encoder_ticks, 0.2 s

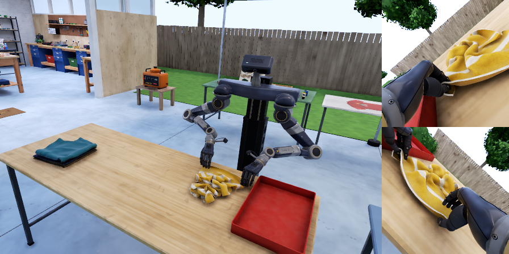R joints 91 54 -140 127 -21 -43 68, 385 -133 824, 35 12 -93, 88 28 37, 37, tips 15 21 124, 21 73 126, 4 73 125, -12 73 122, -27 76 109. L joints 91 41 -131 117 -21 -37 58, 448 119 829, 46 -14 -87, -84 24 -48, 0, tips 15 -39 125, 22 -50 126, 3 -48 125, -13 -47 122, -28 -49 109. Torso joints 545. Base. Camera 1627 415 1627, -81 -45 -37, -50 87 4
3080,2667,458,3489,1809,1557,2818,37,15,21,124,21,73,126,4,73,125,-12,73,122,-27,76,109,3078,2516,562,3385,1811,1626,2712,0,15,-39,125,22,-50,126,3,-48,125,-13,-47,122,-28,-49,109,545,0,0,2048

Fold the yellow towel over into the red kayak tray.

3062,2673,472,3488,1836,1545,2810,37,15,20,124,21,72,126,4,73,125,-12,70,122,-27,73,109,3077,2516,563,3384,1811,1626,2711,0,22,-84,97,17,-23,111,6,-36,118,-13,-48,122,-28,-49,109,545,0,0,2048
